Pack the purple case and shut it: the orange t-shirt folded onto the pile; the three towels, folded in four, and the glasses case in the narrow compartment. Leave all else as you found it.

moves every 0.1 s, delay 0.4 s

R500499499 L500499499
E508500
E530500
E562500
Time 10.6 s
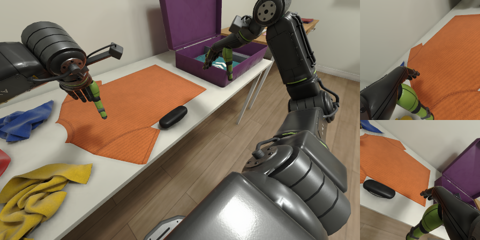C546 R536560374499600499437500578096t515488623i521606624m504606625r487607622l472604602e595564326 L435569336499600500563500423096t515512623i521394624m504394625r487393622l472396602e403534257 E461545

R499498498 E595499
E623499
E642499
E650499
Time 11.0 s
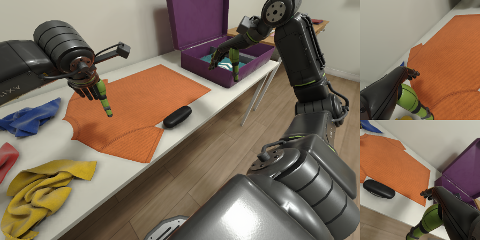C546 R541560373499600499440500580096t515488623i521606624m504606625r487607622l472604602e599565323 L438569339499600500560500420096t515512623i521394624m504394625r487393622l472396602e404534261 E463545

E646499
E630499
E603500
E568500
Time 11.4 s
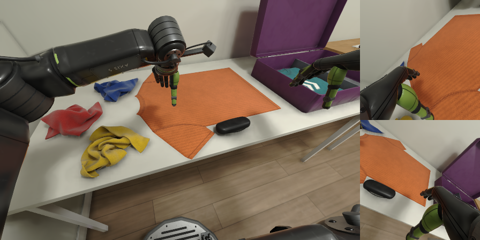C545 R600560340499600499482500598096t515488623i521606624m504606625r487607622l472604602e629564270 L493569356499600500518500402096t515512623i521394624m504394625r487393622l472396602e428534301 E490545

hold
hold
hold
hold
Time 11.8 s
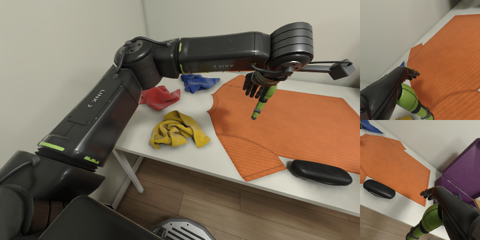C545 R644560263499600500543500590096t515488623i521606624m504606625r487607622l472604602e627565188 L567569338499600501457500409096t515512623i521394624m504394625r487393622l472396602e482534331 E525545

hold
hold
hold
R499496500 L498497500
R499491500e500494500 L498491500e501492500
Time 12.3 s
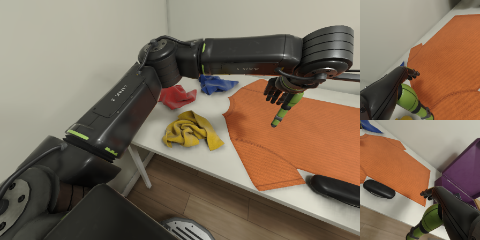C545 R646560251499600500550500587096t515488623i521606624m504606625r487607622l472604602e623565178 L575569332500600501450500413096t515512623i521394624m504394625r487393622l472396602e490534333 E530545

R499484500e500488501 L498484500e501484500
R499477500e500481501 L499477500e501478499
R498472500e500473498 L499473500e502476498
R498472499e500473498 L499473499e502477498
R499476499e500478499 L498477499e501479499
R499481500e500484501 L499481499e501481500
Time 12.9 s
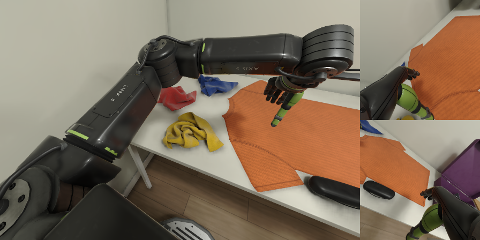C545 R646560251499600500550500587096t515488623i521606624m504606625r487607622l472604602e623564178 L575569332500600501450500413096t515512623i521394624m504394625r487393622l472396602e490534333 E530545

R499480500e500482501 L499479500e501480500
R499477500e500480501 L499478500e501479500
R498475500e500478501 L498477500e501478499
R498477500e500479500 L498477500e501478499
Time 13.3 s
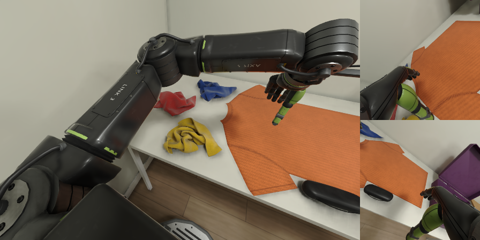C545 R646558251499600500550500587096t515488623i521606624m504606625r487607622l472604602e623562177 L575567332500600501450500413096t515512623i521394624m504394625r487393622l472396602e490533332 E530545

R498479500e500481500 L498479499e501480499
R499482500e500486502 L499482499e501482500
R499488500e500494504 L499489500e501487501
Re500500503
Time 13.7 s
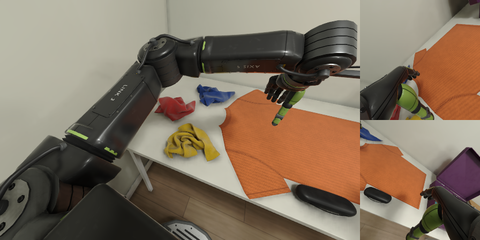C545 R646559251499600500550500587096t515488623i521606624m504606625r487607622l472604602e623562177 L575568332500600501450500413096t515512623i521394624m504394625r487393622l472396602e490533332 E530545

hold
R498499499
hold
hold
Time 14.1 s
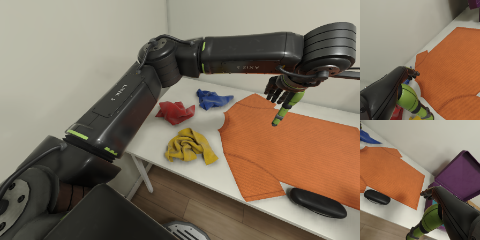C545 R647560251499600500550500587096t515488623i521606624m504606625r487607622l472604602e623564178 L575569332500600501450500413096t515512623i521394624m504394625r487393622l472396602e490534333 E530545

E493503
E473511
E441525
E407540
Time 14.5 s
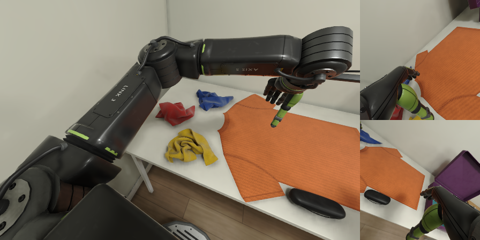C545 R646561251499600500550500587096t515488623i521606624m504606625r487607622l472604602e623565178 L575570332500600501450500413096t515512623i521394624m504394625r487393622l472396602e490534333 E530545

E380552
E365558
E365558
E379552
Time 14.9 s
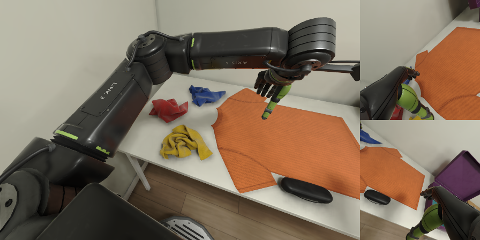C547 R644560265499600500542500591096t515488623i521606624m504606625r487607622l472604602e628564190 L566569339499600500458500409096t515512623i521394624m504394625r487393622l472396602e481533332 E525547

E407541
E443525
hold
hold
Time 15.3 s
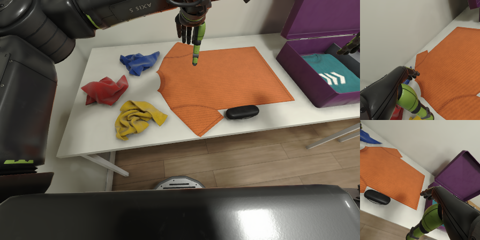C561 R608556336499600499490500599096t515488623i521606624m504606625r487607622l472604602e632561263 L503565360499600500510500401096t515512623i521394624m504394625r487393622l472396602e433529310 E494560

hold
hold
hold
hold
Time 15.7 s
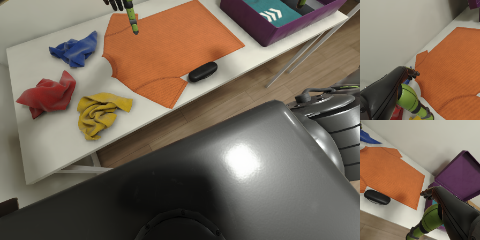C569 R572554366499600499460500592096t515488623i521606624m504606625r487607622l472604602e617559304 L465563356499600500540500409096t515512623i521394624m504394625r487393622l472396602e414528288 E476568

hold
B500496501
B501489502
B502480504
B502472506
B502464507
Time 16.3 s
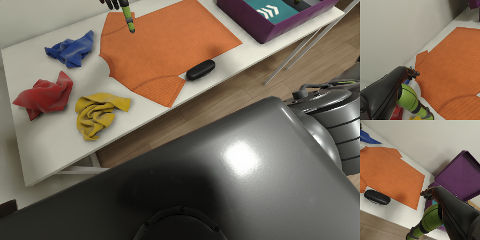C569 R569554367499600499458500591096t515488623i521606624m504606625r487607622l472604602e615559306 L462563355499600500542500409096t515512623i521394624m504394625r487393622l472396602e413528286 E475569

L502499499 B503458508
B504453509
B504448511
B504445511
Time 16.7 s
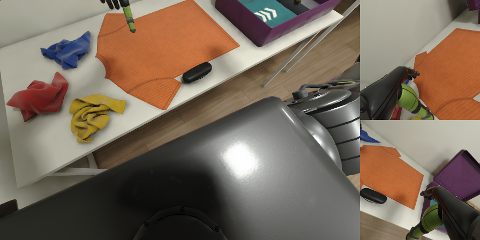C569 R570554368499600499458500591096t515488623i521606624m504606625r487607622l472604602e617559307 L463563356500600500542500409096t515512623i521394624m504394625r487393622l472396602e414528287 E475569

B505442512
B505442512
B504442512
B504444511
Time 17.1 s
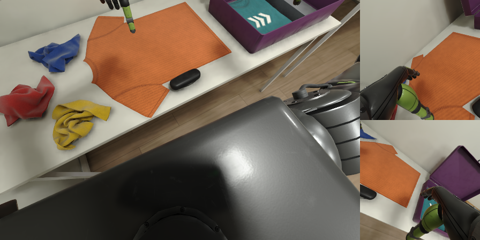C569 R570554368499600499458500591096t515488623i521606624m504606625r487607622l472604602e614559305 L463563356499600500542500409096t515512623i521394624m504394625r487393622l472396602e411528286 E475569

B504447511
B504450510
B503455509
B503461508
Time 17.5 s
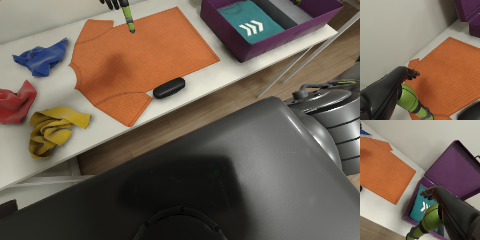C569 R569554367499600499458500591096t515488623i521606624m504606625r487607622l472604602e613559304 L462563355499600500542500409096t515512623i521394624m504394625r487393622l472396602e410528285 E475569

B502468507
B502475505
B501483503
B501491502
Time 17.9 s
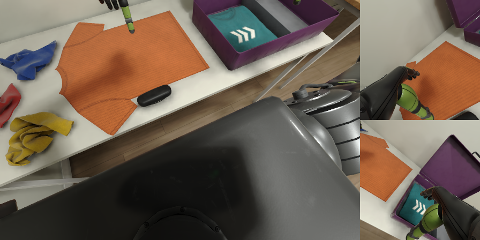C569 R569554367499600499458500591096t515488623i521606624m504606625r487607622l472604602e613558305 L462563355499600500542500409096t515512623i521394624m504394625r487393622l472396602e410528285 E475569

hold
hold
hold
hold
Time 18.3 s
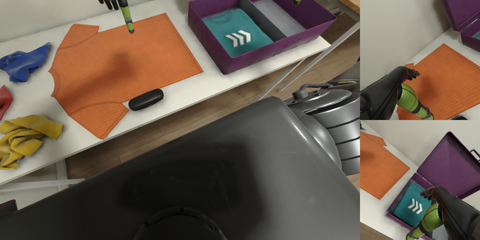C569 R569554367499600499458500591096t515488623i521606624m504606625r487607622l472604602e615558306 L462563355499600500542500409096t515512623i521394624m504394625r487393622l472396602e411528285 E475569

hold
hold
hold
hold
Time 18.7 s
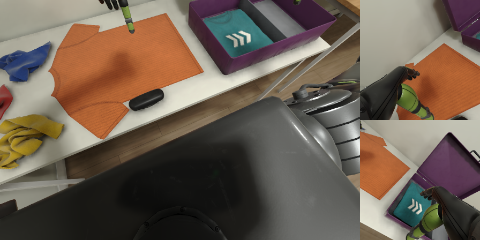C569 R569554367499600499458500591096t515488623i521606624m504606625r487607622l472604602e616558306 L462563355500600500542500409096t515512623i521394624m504394625r487393622l472396602e412528286 E475569

E503498
E521486
R500499499 E550466
E578448
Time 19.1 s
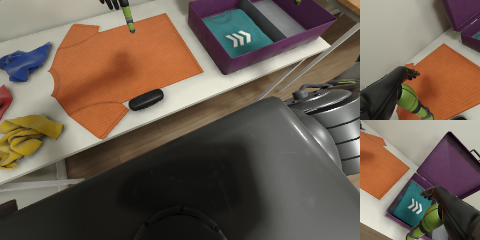C569 R569554367499600499458500591096t515488623i521606624m504606625r487607622l472604602e615559306 L462563355499600500542500409096t515512623i521394624m504394625r487393622l472396602e412528286 E475569

E589440
E577448
E549467
hold
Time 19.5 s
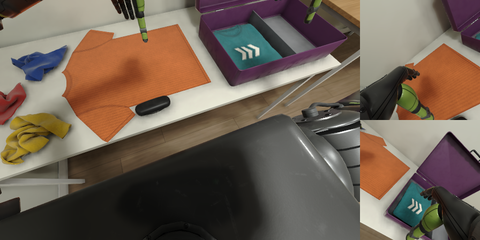C565 R584555357499600499469500595096t515488623i521606624m504606625r487607622l472604602e623560291 L476564358499600500532500405096t515512623i521394624m504394625r487393622l472396602e419529295 E482564

hold
hold
hold
hold
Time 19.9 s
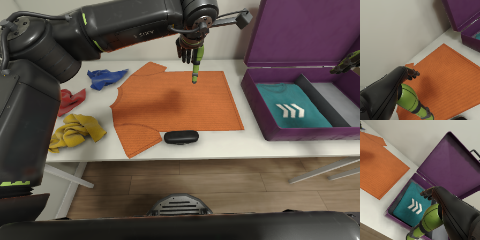C553 R616558324499600500498500600096t515488623i521606624m504606625r487607622l472604602e633563250 L513567357499600500502500400096t515512623i521394624m504394625r487393622l472396602e440532314 E499553

hold
R494501501t500508501i500493501m500492500r500492500l500494503 L492502496t500492501i500507501m500508500r500508500l500506503
R488504503t500512501i500488501m500488500r500488500l500491505 L484506493t500489501i500512501m500512500r500512500l500509505
R482508505t500513501i500486501m500488500r500488500 L475510491t500487501i500514501m500512500r500512500
R478511507t500512500i500489500m500488500r500488500l501494503 L469513489t500488500i500511500m500512500r500512500l501506503
R475515509t500512500i500489500m500488500r500488500l501491503 L465517487t500488500i500511500m500512500r500512500l501509503
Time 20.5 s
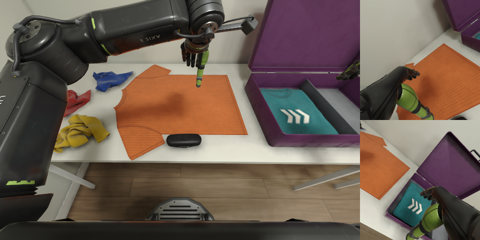C552 R618559322499600500500500600096t515488623i521606624m504606625r487607622l472604602e634563247 L515567356499600500500500400096t515512623i521394624m504394625r487393622l472396602e441532315 E500552

R475517510t500512500i500489500m500488500r500488500l501490502 L464519486t500488500i500511500m500512500r500512500l501510502
R476518510t500502500i500501500m500499500r500495500l500492501 L465519485t500498500i500499500m500501500r500506500l500508501
R476520510501500500500t500511499i500496499m500498499r500495500l499495499 L466520484t500489499i500504499m500502499r500505500l499505499
R477521510501500499500t500503500i500496500m500495500r500496500l499504498 L467521484t500497500i500504500m500505500r500504500l499496498
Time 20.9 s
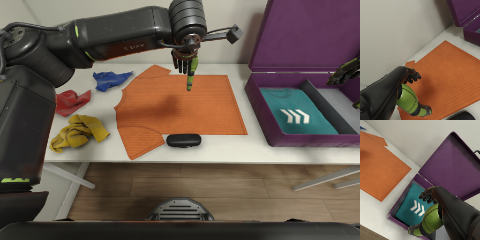C552 R611563324499600499500501600073t515503624i521590626m504592625r488592622l472595607e634562247 L506572353499600501500501400074t515498625i521410626m504408625r488408622l472405607e431534314 E500552

R478522510t500503500i500495500m500495500l499498498 L468522485t500496500i500505500m500505500l499502498
R480523511i500497500m500496500l500499499 L470522485i500503500m500504500l500501499
R480525511t501513498i500493499l500497500 L471523485t501487498i500507499l500503500
R482525510t500501500i500499500m500500501l500499500 L472523484t499500500i500501500m500500501l500501500
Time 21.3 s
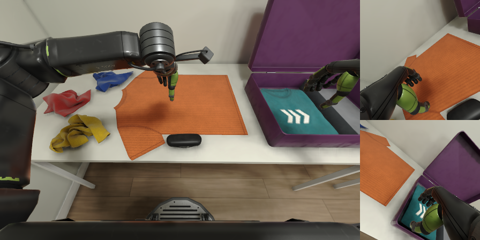C552 R603570328499600499500501600057t515511624i521584626m504584625r488582622l474582611e634560247 L494579348500600501500501400058t515489624i521416626m504416625r488418622l474418611e416539310 E500552

R483526510t500498500m500499500 L473524483499500499500t500502500m500501500
R484528510m500499500 L475524483
R485528510 L476525484
R487530510 L477526484t500501500
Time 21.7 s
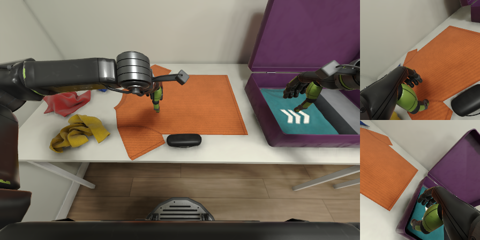C552 R593582333500600500500500600044t515518624i521576625m504578625r488578622l473581609e633566253 L479590341499600501500501400044t515481624i521424625m504422625r488422622l473419609e403545304 E500552

R488531510 L478527484
R488533511 L480528483
R489535511 L481529483
R490537511 L482529483
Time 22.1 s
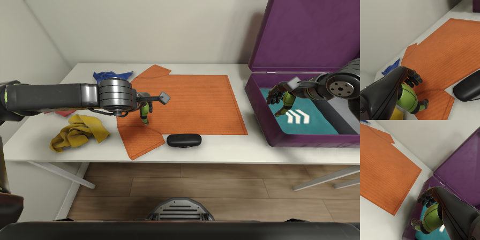C552 R587594338500600500500500600045t515517624i521577625m504577625r488578622l472580609e630574258 L469601334500600500500500400045t515483624i521423625m504423625r488422622l472420609e393551296 E500552

R490538510 L483529483
R491537510 L485529483
R494533509 L487526485
R496526507 L491520488
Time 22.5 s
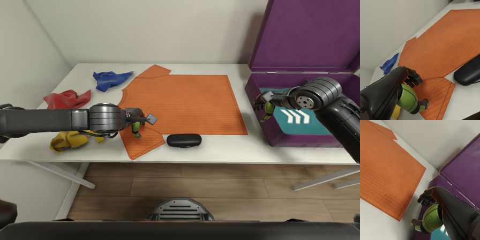C552 R582607342499600499500501600046t515517624i521577625m504577625r488578622l472580609e626583261 L461612328500600500500500400046t515483624i521423625m504423625r488422622l472420609e385558288 E500552

R497518504 L494514491
R498509502 L497507495
R500502500
hold
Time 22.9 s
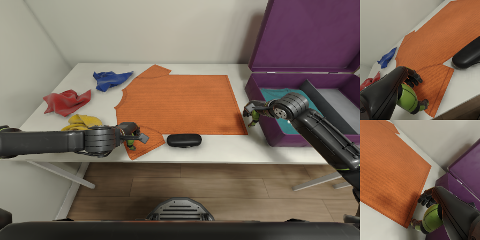C552 R578625348499600499500501600046t515517624i521577625m504577625r488578622l472580609e621591262 L454626321500600500500500400046t515483624i521423625m504423625r488422622l472420609e380563280 E500552

hold
hold
hold
R500498499
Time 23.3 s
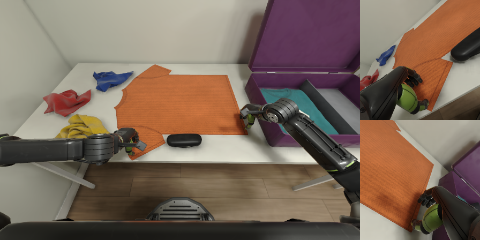C552 R577630349500600500500500600046t515517624i521577625m504577625r488578622l472580609e619594262 L452630319500600500500500400046t515483624i521423625m504423625r488422622l472420609e379565277 E500552

L499498499
R500498499
R500498499
L500499499
hold
R500500499 L500500499
R500502499 L500502500
R499506499 L499505500
